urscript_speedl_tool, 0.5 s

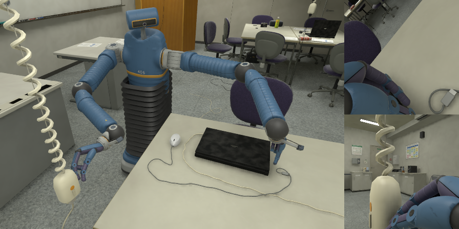R -341 652 627, -7 53 -84, -85 -48 -23, 0, tips 16 32 144, 16 51 143, 6 34 81, -9 32 70. L 494 705 801, 4 100 -3, -57 0 -82, 18, tips 16 -17 144, 15 -64 142, 6 -36 80, -9 -31 71. Camera 1525, 1 51 86, 100 -1 0

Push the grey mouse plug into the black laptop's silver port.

speedl(in_tool([-0.001, -0.001, 0.000, 0.00, 0.00, 0.00]), a=5) # right
rq_move(255) # right
set_thumb([0.000, 0.000, 0.000]) # right
set_index([0.000, 0.000, 0.000]) # right
set_middle([0.000, 0.000, 0.000]) # right
set_ring([0.000, 0.000, 0.000]) # right
speedl(in_tool([0.012, -0.009, 0.016, 0.10, 0.01, -0.18]), a=5) # left
rq_move(220) # left
set_thumb([0.000, 0.000, 0.000]) # left
set_index([0.000, 0.000, 0.000]) # left
set_middle([0.000, 0.000, 0.000]) # left
set_ring([0.000, 0.000, 0.000]) # left
